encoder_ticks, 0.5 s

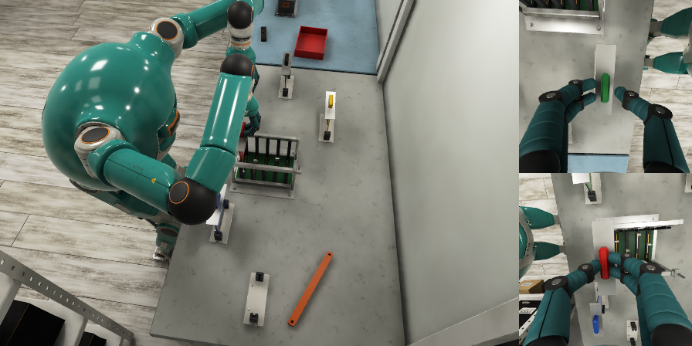R joints 127 59 -60 115 115 -94 88, 397 -47 194, -3 17 -99, 100 2 -2, 6, tips 0 -13 144, 12 10 146, -12 10 146. L joints 97 74 -31 135 -67 101 -90, 350 157 147, 0 -17 -99, -100 -3 0, 25, tips 0 22 145, 12 -21 147, -12 -21 147. Torso joints 350. Base. Camera 552 -678 921, -9 56 -83, 99 17 0
3489,2723,1363,3361,3355,984,3051,6,0,-13,144,12,10,146,-12,10,146,3153,2885,1691,3588,1287,3201,1029,25,0,22,145,12,-21,147,-12,-21,147,350,0,0,2048

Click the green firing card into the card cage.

3422,2724,1334,3415,3282,1037,3061,0,0,18,126,12,-15,132,-12,-14,133,3130,2886,1685,3602,1263,3188,1031,10,0,14,145,12,-12,147,-12,-12,147,350,0,0,2048
